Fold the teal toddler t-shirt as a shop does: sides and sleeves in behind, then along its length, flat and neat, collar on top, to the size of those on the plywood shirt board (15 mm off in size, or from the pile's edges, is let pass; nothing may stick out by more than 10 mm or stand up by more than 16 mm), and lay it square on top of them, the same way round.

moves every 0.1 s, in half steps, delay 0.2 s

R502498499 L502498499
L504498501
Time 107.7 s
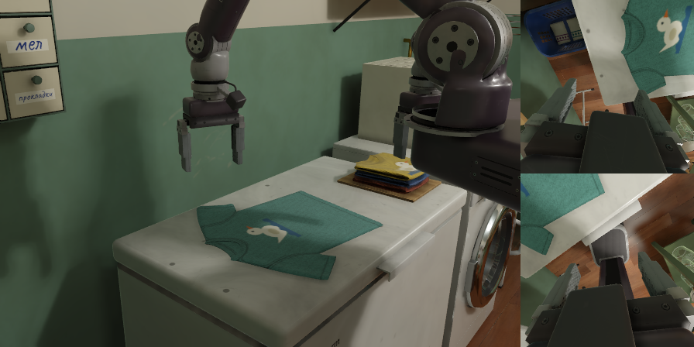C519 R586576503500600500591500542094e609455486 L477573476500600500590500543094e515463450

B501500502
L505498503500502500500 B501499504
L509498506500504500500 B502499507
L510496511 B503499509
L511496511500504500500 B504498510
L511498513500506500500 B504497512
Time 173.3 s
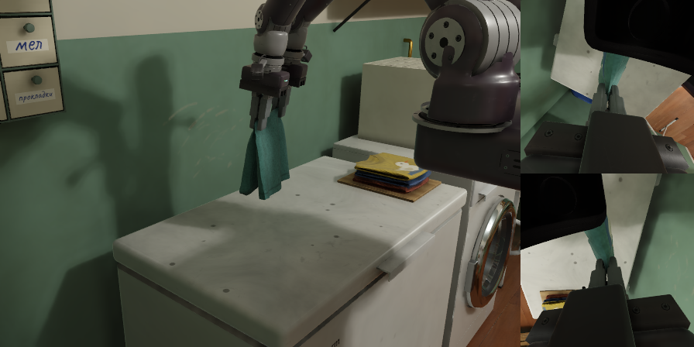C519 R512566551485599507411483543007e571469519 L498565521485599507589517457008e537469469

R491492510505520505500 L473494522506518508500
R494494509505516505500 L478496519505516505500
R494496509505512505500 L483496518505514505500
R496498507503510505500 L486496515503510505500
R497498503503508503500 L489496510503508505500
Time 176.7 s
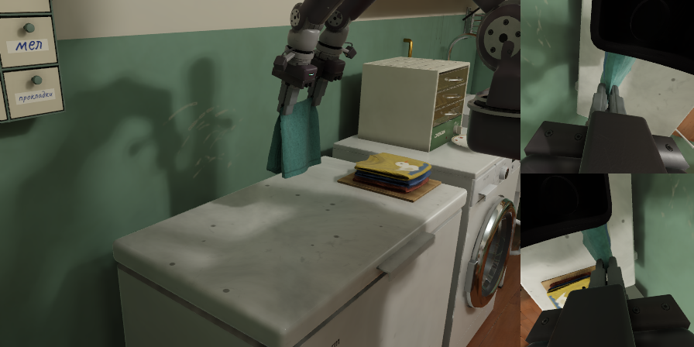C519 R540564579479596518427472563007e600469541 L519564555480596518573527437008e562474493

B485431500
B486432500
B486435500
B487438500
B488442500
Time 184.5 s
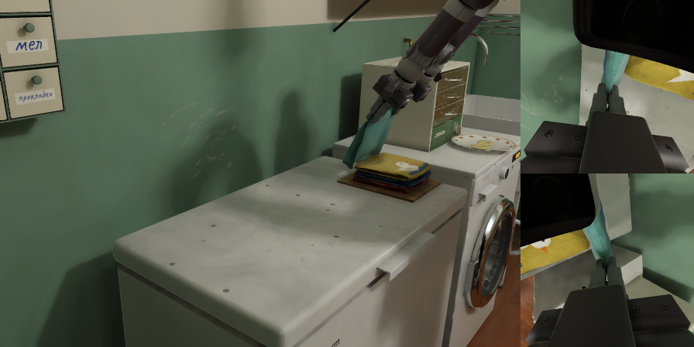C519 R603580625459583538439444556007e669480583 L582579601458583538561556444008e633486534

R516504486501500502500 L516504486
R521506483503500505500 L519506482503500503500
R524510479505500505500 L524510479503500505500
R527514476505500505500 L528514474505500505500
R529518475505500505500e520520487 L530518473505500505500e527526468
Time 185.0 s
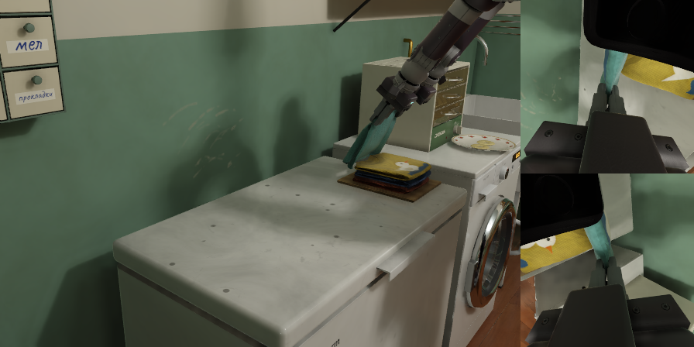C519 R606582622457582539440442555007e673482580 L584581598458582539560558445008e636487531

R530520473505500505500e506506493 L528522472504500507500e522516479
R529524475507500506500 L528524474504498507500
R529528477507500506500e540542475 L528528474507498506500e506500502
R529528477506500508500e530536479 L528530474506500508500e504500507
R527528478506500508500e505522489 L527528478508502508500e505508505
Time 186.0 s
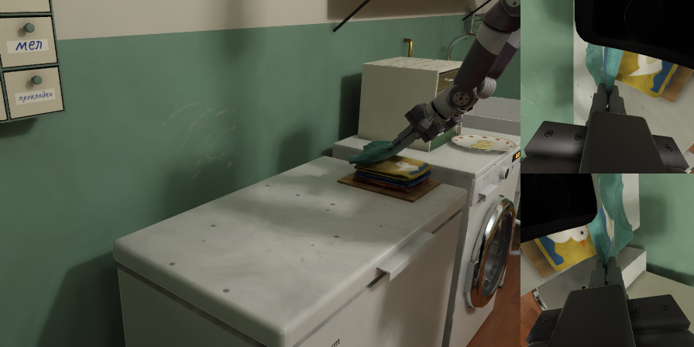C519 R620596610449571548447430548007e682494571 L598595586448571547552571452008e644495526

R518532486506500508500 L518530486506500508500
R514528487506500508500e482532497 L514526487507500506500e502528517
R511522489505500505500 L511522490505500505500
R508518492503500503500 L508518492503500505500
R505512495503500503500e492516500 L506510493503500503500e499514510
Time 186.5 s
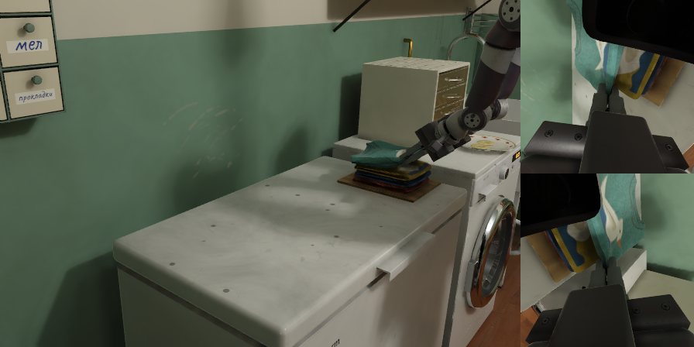C519 R624605606443564552453423543007e678502569 L602604582443564552547577457008e645503530

R505506497e489508501 L506506493e495506511
Re493504502 L503502497
R502500499
hold
hold
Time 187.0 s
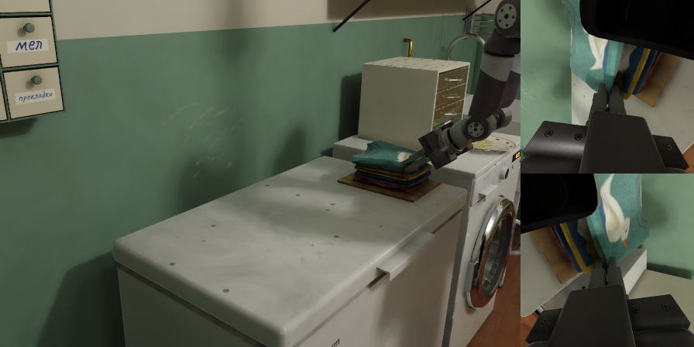C519 R625608605442562553454421542007e675506569 L604608581442562553546579459008e645506532

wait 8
R503498497 L502500499
R503500497e494502500 L503502497e498502506
R505502495501500502500e490504499 L505502495501502502500e497504510
R508504494e490506497 L506504493e498506508
R508506492502502501500e493508494 L508506494e500508506
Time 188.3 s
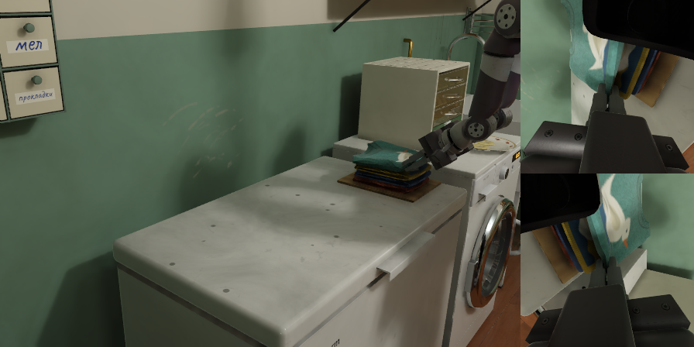C519 R626609604442562553454421542007e675506569 L604608581442562553546579459008e645506533

R508506492502502501500e496508493 L508506494501500502500
R508504494 L505502495
L505500497
R503500497
L501500498
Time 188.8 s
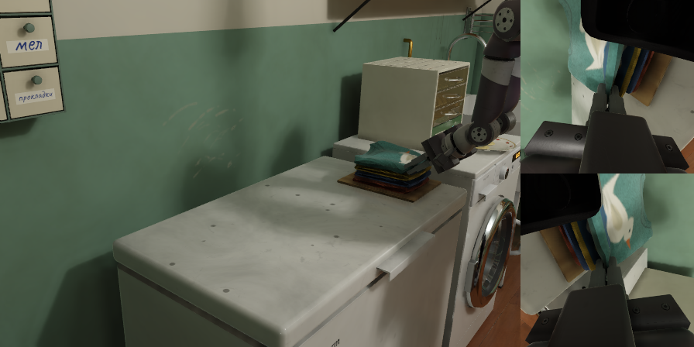C519 R628611603442561554455420541007e673507568 L605610579441560554544580459008e645508534

hold
hold
L502498499
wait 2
R499494502499500502512 L500494500500502500511
R497488503499500502523 L497490503500502500522
R495488503 L495488505
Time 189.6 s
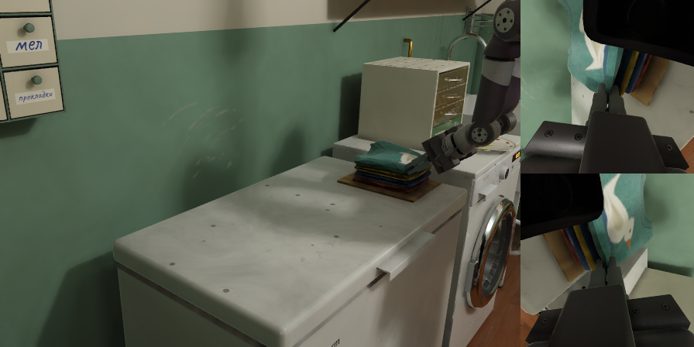C519 R628611603442561554455420541007e673508568 L605610579441560554544580459008e645508534

R495490503 L495492503
R498492501 L498492501
R502494499 L502496499
R510498492 L508496492
R514498487 L514496487e505496503
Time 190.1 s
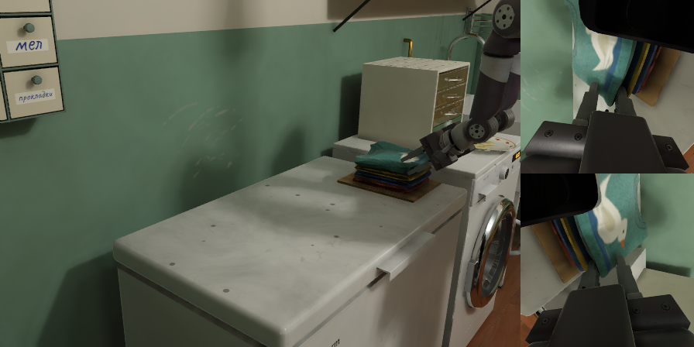C519 R626609604441560554456420541030e674506568 L604608580442560555544580459030e644506533

R519498484 L519498484
R521498483 L521500483
R524498481 L524498479
R524496479500502500503 L525494478500500500503
R525490478501500498500 L525490478
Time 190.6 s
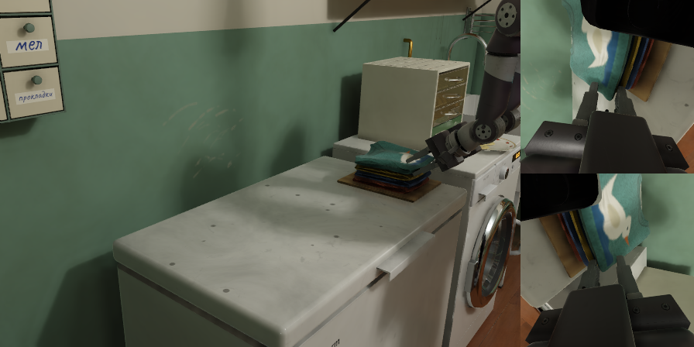C519 R630608601441560554456420541030e674505566 L608608577442560555544580459030e646505534

R522482479499500498507 L524484481499500498508
R519472484493500494500 L519472484494500492500
R513460489490500489512 L511460490490498489511
R505448495489500487500 L505448497489498487500
R498438501488500484514 L499440502485500486514
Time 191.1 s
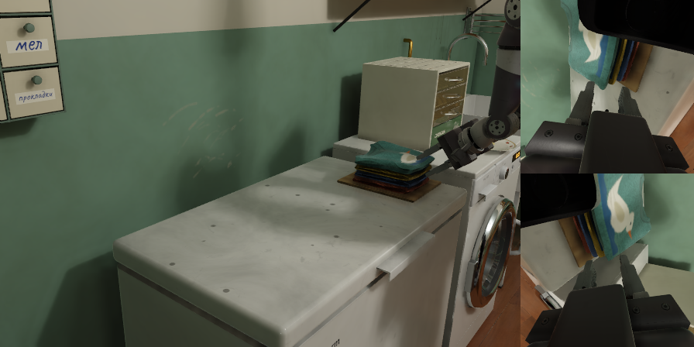C519 R636605596443563553454422543040e676500563 L614604572444563554546578457041e649500532

R492436508484500483500 L492436506484500483500
R486438513484500483514 L486438513484500481514
R483446516486500484500 L483446516486500484500
R481452516488502484514 L481452516487500486514
R484466512490502489500 L484466512489500489500
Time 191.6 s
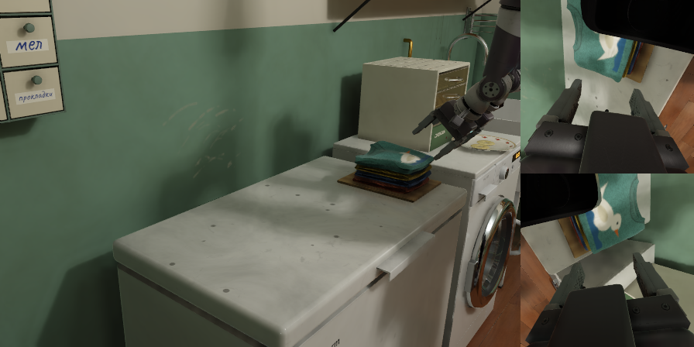C519 R635589596453576544444435552080e681479566 L613589573453576544556564448080e647479527

R490478508494500492500 L489478510492500492500
R495488505 L497488505
R499494502498500499500
hold
hold
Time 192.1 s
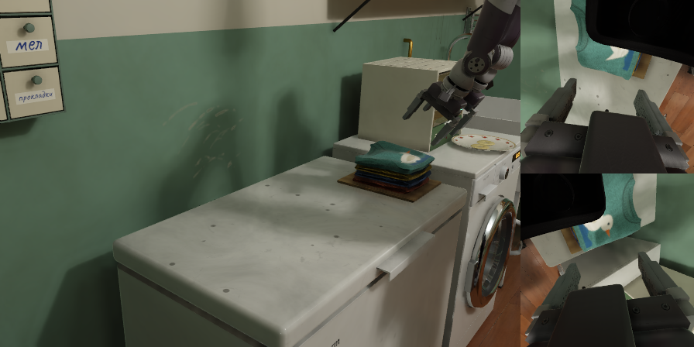C519 R631582600460584538439445557094e681469569 L609581576460584537561554442094e644470528

L496500501498500501486
L489500501496498501478
L481502503496498499500
L474504505497500497492
L463508507496500493500
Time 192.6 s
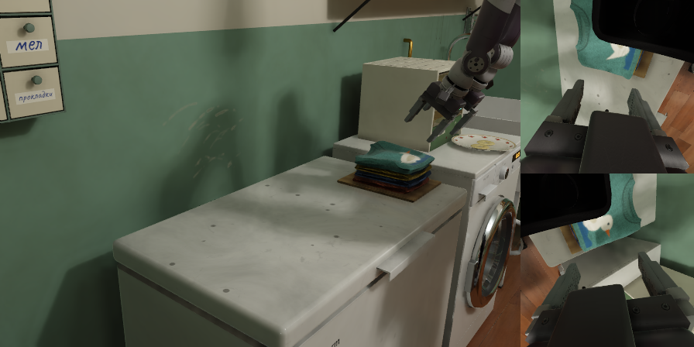C519 R631581600460584537439446557094e681469570 L608581576460584536561554442072e643470529

L456510509494498492491
L450514509492498492500
Re489496503 L449518511492500490492e471506515
L451520514492500490500
L455518513494500490500
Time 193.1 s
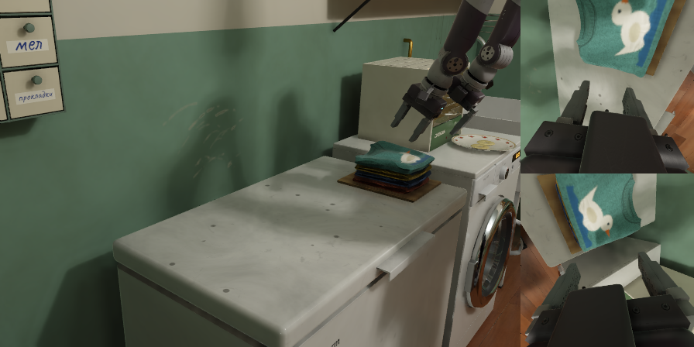C519 R631581600460584537439445557094e681469570 L597584579465589530565546440055e634472534

L474512505495500495500
hold
hold
Re498500501 Le506504493
hold
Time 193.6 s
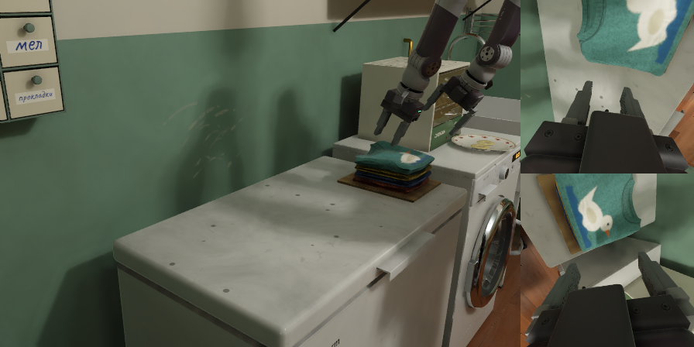C519 R631582600460584537439446557094e680469570 L588589581471592525568538438047e624474540

hold
hold
hold
hold
L498500501501500498492
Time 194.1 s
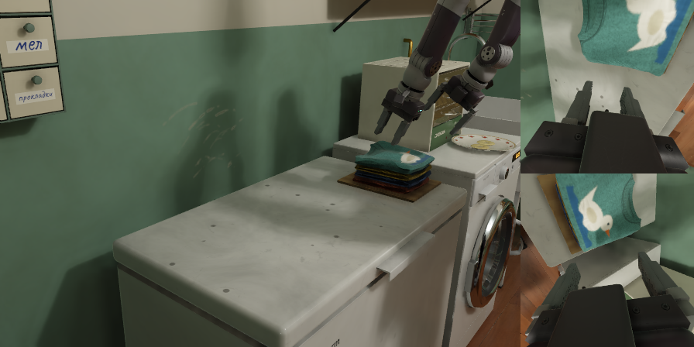C519 R631581600460584537439446557094e680469570 L588588581471592525568539438047e625475539

L481510507495498495500
L466522512492498492491
R500500500e500502500 L461532514490500489500e468544512
L462530519490500489500e473550507
L468530518490500485500
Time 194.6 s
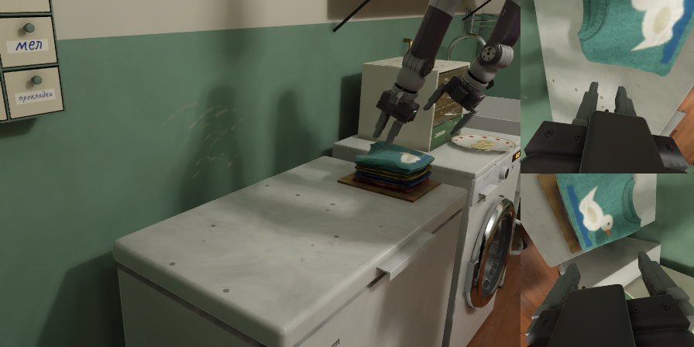C519 R631581600460584537439445557094e679468570 L585591582474594522570534437030e619476543

L473532522491500481500
L479542517491502485500
L476542514490500489500
L480544513490500489500
L485538510492500490500
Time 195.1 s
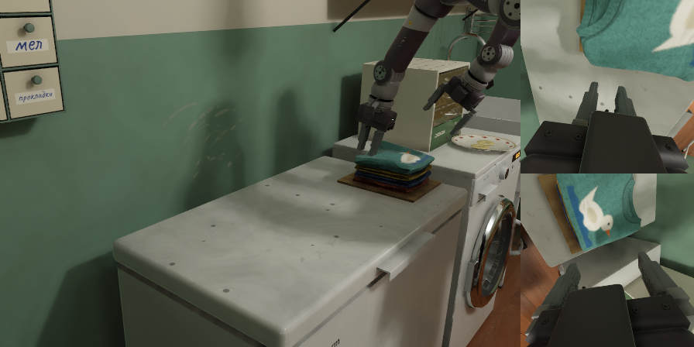C519 R631581599460584537439445557094e680469570 L576601587485598513573520435030e613491545

L490530508496500493500
L495524505497500495500
L498516501497500497500
L498508499
L500502500
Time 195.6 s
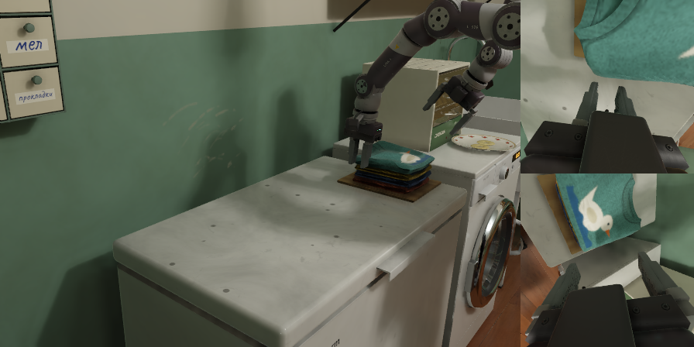C519 R631581600460584537439445557094e680469570 L572611589494600506574508434030e610509546

hold
hold
hold
L502498501
L504498501
L507498504
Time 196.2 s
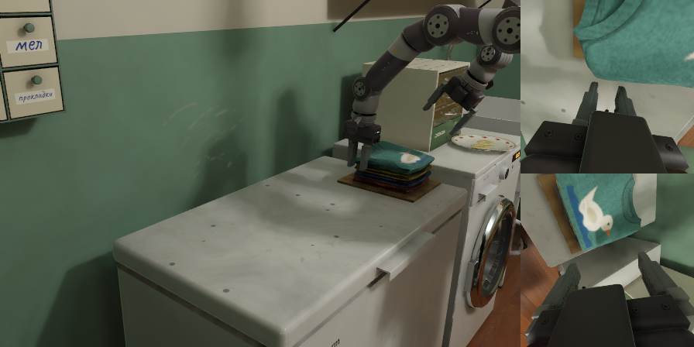C519 R631581600460584537439446557094e680469570 L571612590494600505575507434030e610511546

L511498507
L514498508
L514498508
L514496510
L514498510
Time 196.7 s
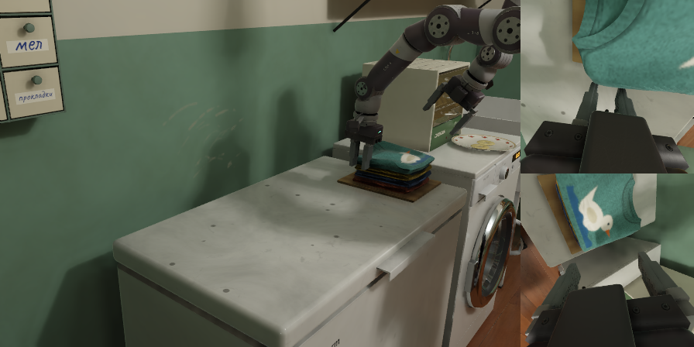C519 R631581600460584537439446557094e680469570 L574613592494600505574507434030e611512547

L514498508
L513498507
L509498505
L506498502
hold
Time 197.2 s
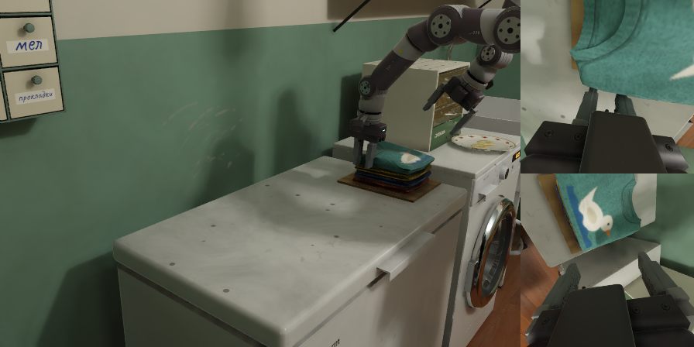C519 R631581600460584537439446557094e680469570 L577612594494600505575507434030e613512549

hold
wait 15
L501498498
L497498495
L494498490
L493496486
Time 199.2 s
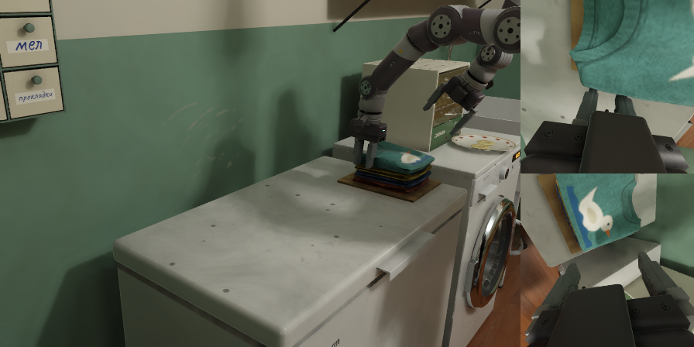C519 R631581600460584537439446557094e680469570 L577613594494600505575507434030e613512549

L492494483
L492492483
L495480486
L501466488501500502513
L506446491503500505500
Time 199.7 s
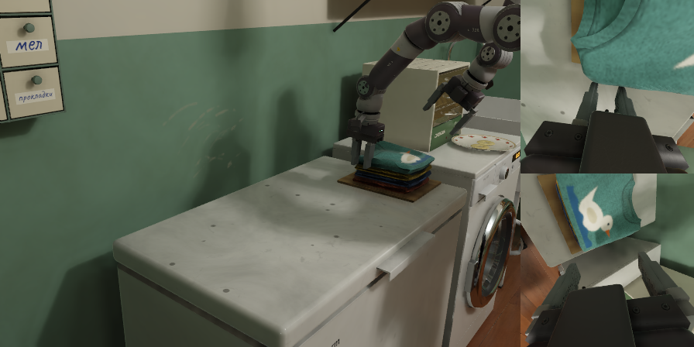C519 R631581600460584537439446557094e680469570 L574611591494600505575507434030e611510547

L511434490505500505521
L516432494505500505500
L519438497505500505513
L523444500505500505500
L526448503505500505512
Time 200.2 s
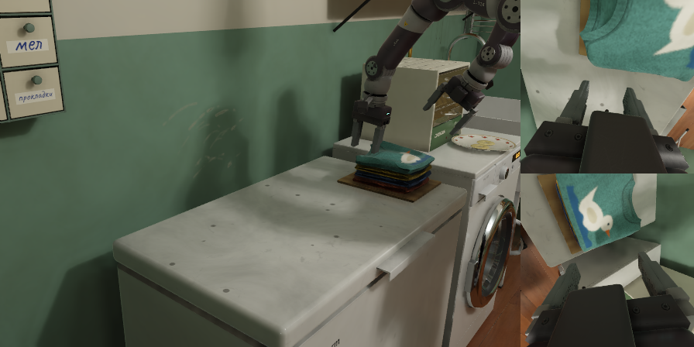C519 R631581599460584537439446557094e680469570 L576597589490599509574514434068e613492546

L525456507505500505500
L521464506503500505513
L516476502501500502500
L512486503501500502500
L506492500
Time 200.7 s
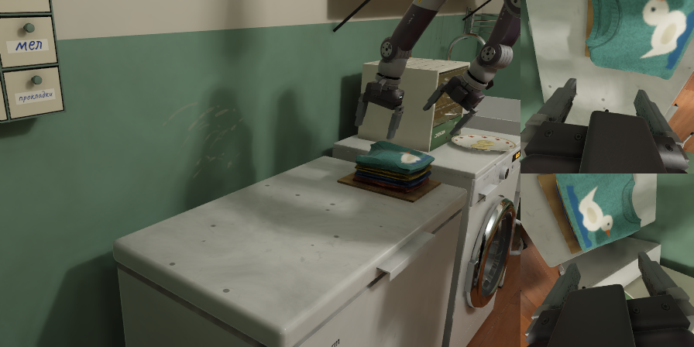C519 R631581600460584537439446557094e680469570 L582585590485598513573520435094e619478545

L502496499
hold
hold
R498498501498500499491
R492500506496498501483
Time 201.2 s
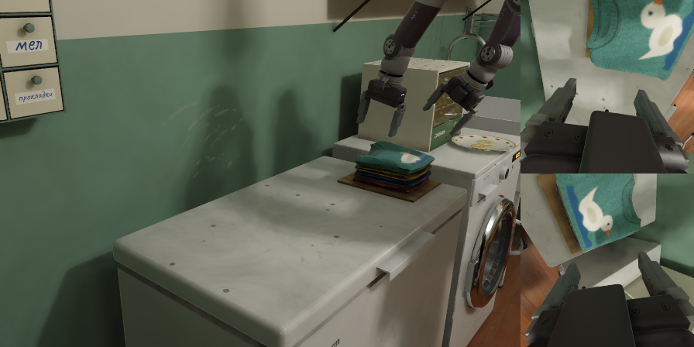C519 R631581600460584537439446557094e680469570 L583584590484598514573521435094e620477545

R486502513494498498500
R479502517495500495492
R469504523494500492500
R464508528492498490492
R461512531492498490500
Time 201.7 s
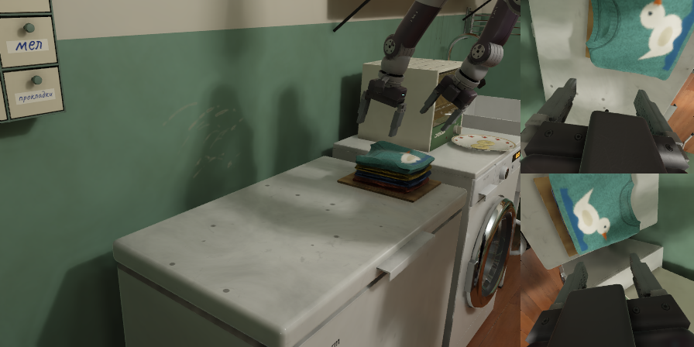C519 R627582603462586533437450559069e678469573 L583584590484598514573521435094e620477545

R461512531492498490493
R469510525492500492500
R474506520494500492500
R477506517496500493500
R485504510497498497500
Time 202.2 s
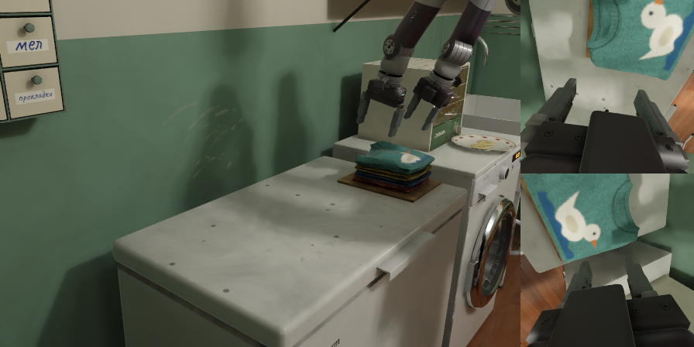C519 R617586611471592526432461562054e665471582 L583584591484598514573521435094e620476544

hold
hold
R501496498502500501492
R495500505501502498500
R487506511497500495500
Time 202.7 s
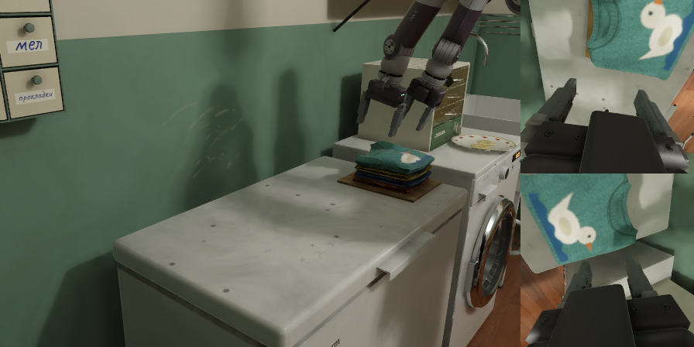C519 R615587613473593524431464562054e660471585 L583584590484598514573521435094e620476544

R482512514494500492500
R479516515492500492492
R475520516490498489500
R473522516489498489500
R474526514487500488500
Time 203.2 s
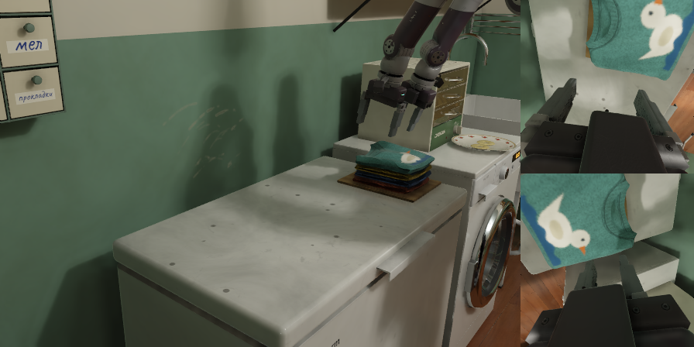C519 R610590617479596520429471564038e658476587 L583584590484598514573521435094e620476544

R476530512489500489500
R476530512490498489500
R481526509490498489500
R488522507492500492500
R493516504495500495500
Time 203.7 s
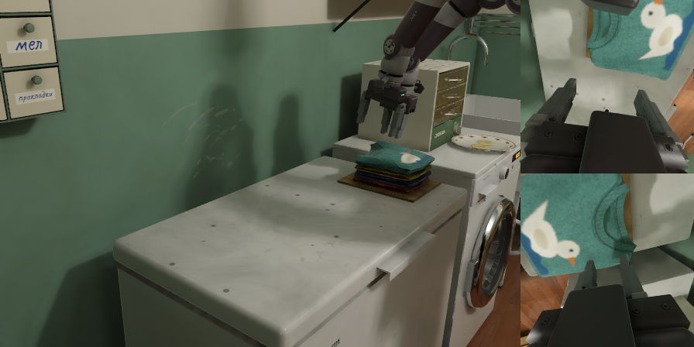C519 R603598621490599508426487566038e654492592 L583584590484598514573521435094e620476544

R496510501499500498500
R498504499
R501500498500500500500
hold
hold
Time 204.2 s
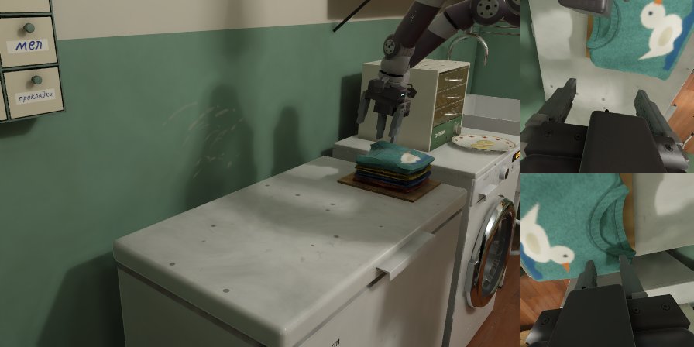C519 R601602622495600505425493566038e653502593 L583584590484598514573521435094e620476544

R502500499
R504502499
R504506501
R504510501
R507514504
R509514506
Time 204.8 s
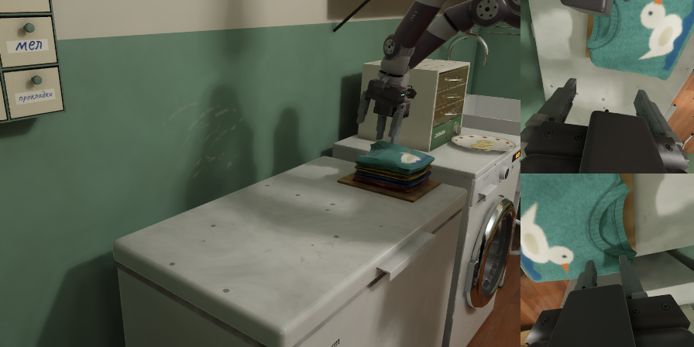C519 R601603622495600505425493566038e653503593 L583584590484598514573521435094e620476544

R508514508
R510512509
R513512507
R511512507
R509514505
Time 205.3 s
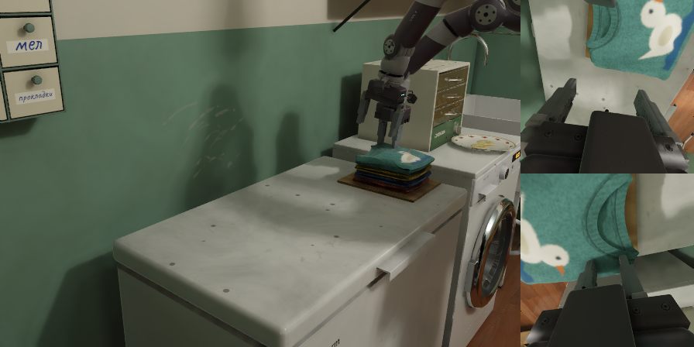C519 R603607624495600505425493566038e654507595 L583584590484598514573521435094e620476544

R507512504
R504508501
R504508501
hold
R502502499
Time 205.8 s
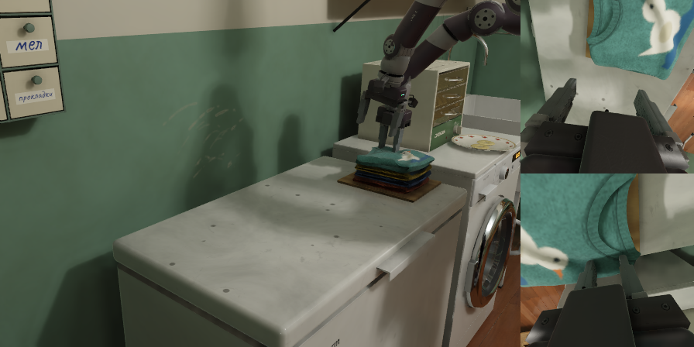C519 R604611626495600505425493566038e654509596 L583584590484598514573521435094e620476544

hold
hold
R502500499
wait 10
R502498499
R502496499
R502490499
R502484499
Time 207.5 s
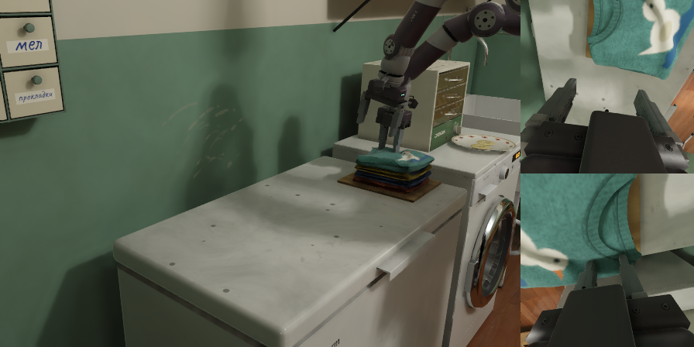C519 R604611626495600505425493566038e654510596 L583584590484598514573521435094e620476544

R502476499
R502466499
R505456497
R505450497501500502500
R507448496503500503500
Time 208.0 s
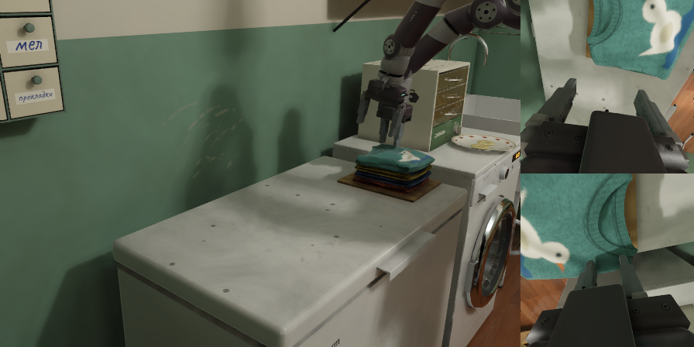C519 R604605626495600505425493566038e654505596 L583584590484598514573521435094e620476544

R510450494503500503514
R513452489505500505500
R518454486505500505528
R521456483505500505500
R524458481505500505540
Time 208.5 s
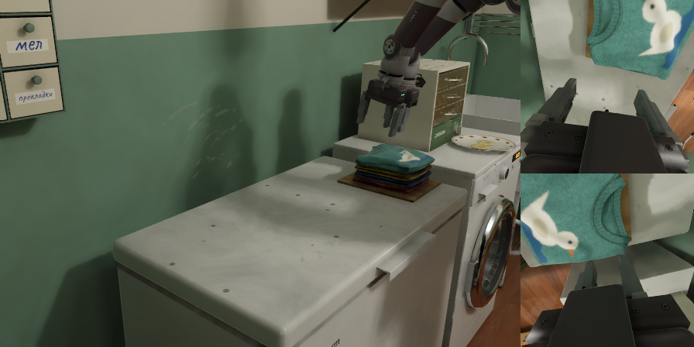C519 R606593624490599508426487566038e656490594 L583584590484598514573521435094e620476544

R521466483505500505518
R518472486505500505516
R513482491
R510488494501500502500
hold
